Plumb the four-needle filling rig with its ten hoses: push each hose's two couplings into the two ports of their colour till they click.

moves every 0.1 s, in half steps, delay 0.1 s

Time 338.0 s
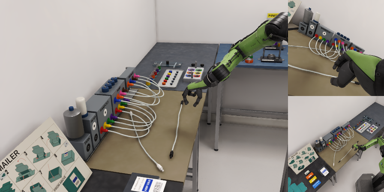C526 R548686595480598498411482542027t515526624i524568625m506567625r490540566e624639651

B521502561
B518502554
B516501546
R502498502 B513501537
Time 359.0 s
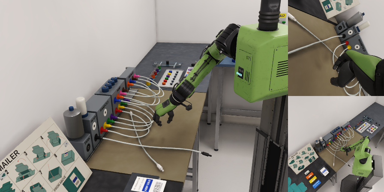C526 R516700578501593537402508484026t515526624i524567625m506567625r490540566e583629621

R566518470501448484500
R570514469501446486500
R568510471499448488500
R558506476497456490500
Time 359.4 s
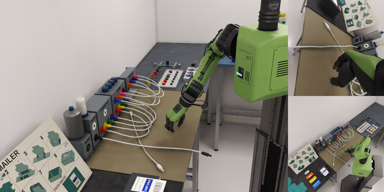C526 R530704572496592539417519448026t515526624i524567625m506567625r490540566e588623623

R543504483499468492500
R525502490498482496500
hold
hold
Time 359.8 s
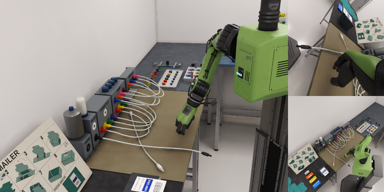C526 R539705568492593536433522429026t515526624i524567625m506567625r490540566e589618625

hold
hold
hold
hold
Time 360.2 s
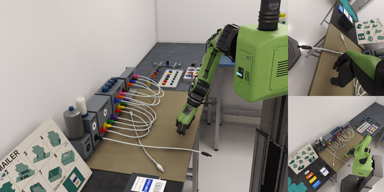C526 R539705568492593536433522429026t515526624i524567625m506567625r490540566e588618625

hold
R500500500 B498500503
B493500512
B486500524
B479499535
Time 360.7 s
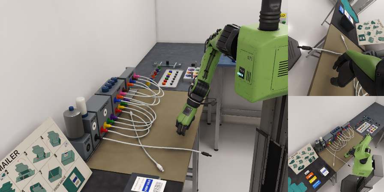C526 R539705566491593536436522427026t515526624i524567625m506567625r490540566e587618625

B472499543
B467499550
B463499557
B460499565
